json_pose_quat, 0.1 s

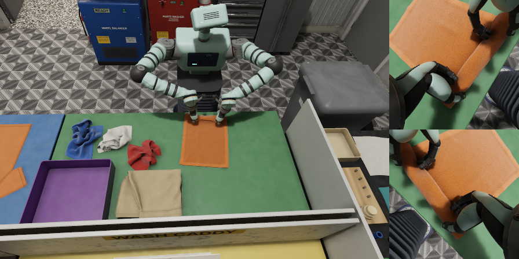R 424 -59 837, -62 7 -78, 79 11 -61, 32, tips 13 17 104, 18 61 105, 3 61 105. L 440 86 836, -62 7 -78, -74 27 61, 31, tips 13 -18 104, 18 -61 105, 3 -61 105. Base. Camera 1321 -165 1953, -58 7 -81, 6 100 5
{"right": {"position": [0.424, -0.059, 0.837], "rotation": [0.266, -0.640, -0.694, 0.194], "gripper": 0.032, "thumb": [0.013, 0.017, 0.104], "index": [0.018, 0.061, 0.105], "middle": [0.003, 0.061, 0.105]}, "left": {"position": [0.440, 0.086, 0.836], "rotation": [0.242, 0.560, -0.760, -0.222], "gripper": 0.031, "thumb": [0.013, -0.018, 0.104], "index": [0.018, -0.061, 0.105], "middle": [0.003, -0.061, 0.105]}, "base": [0.000, 0.000, 0.000]}

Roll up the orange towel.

{"right": {"position": [0.421, -0.058, 0.836], "rotation": [0.231, -0.650, -0.704, 0.169], "gripper": 0.036, "thumb": [0.013, 0.015, 0.104], "index": [0.018, 0.064, 0.105], "middle": [0.003, 0.064, 0.105]}, "left": {"position": [0.437, 0.086, 0.835], "rotation": [0.212, 0.568, -0.772, -0.193], "gripper": 0.036, "thumb": [0.013, -0.015, 0.104], "index": [0.018, -0.063, 0.105], "middle": [0.003, -0.063, 0.105]}}
